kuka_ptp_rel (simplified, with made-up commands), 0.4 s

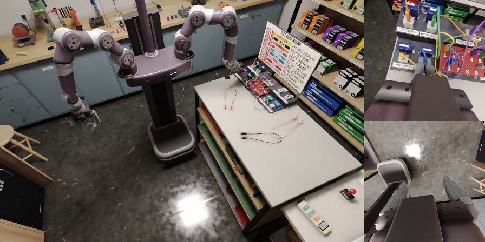R joints 60 29 23 106 0 22 -60, 238 -499 121, 0 0 -100, 0 -100 0, 94. L joints 63 33 48 99 26 -44 1, 187 592 63, 0 68 -73, 100 0 0, 8. Torso joints 771. Base. Camera 1115 -183 978, -61 17 -78, 36 93 -8

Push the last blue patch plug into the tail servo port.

L: PTP_REL {A1 -0.38, A2 0.80, A3 -0.85, A4 -1.10, A5 0.93, A6 1.03, A7 -0.75}
L: GRIP(0.0)
